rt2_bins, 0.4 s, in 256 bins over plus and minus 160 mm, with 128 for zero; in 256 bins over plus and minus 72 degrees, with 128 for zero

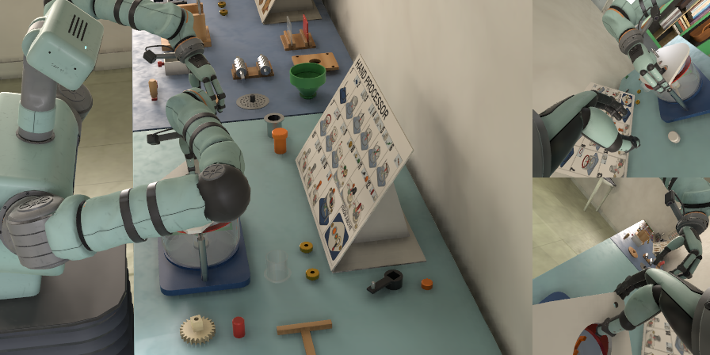R 364 109 151, 3 2 -100, 4 100 2, 44, tips 15 -1 105, 20 55 105, 8 55 105. L 414 237 207, 13 -22 -97, -49 84 -26, 40, tips 13 -13 105, 20 -66 106, 5 -66 106. Base. Camera 349 -1395 1082, 9 83 -55, 99 -13 -4

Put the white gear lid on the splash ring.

0 128 128 123 128 128 128 164 128 128 128 128 128 128 128 128 128 128 128 128 128 128 128 127 128 128 128 128 128 128 128 128 128 128 128 128
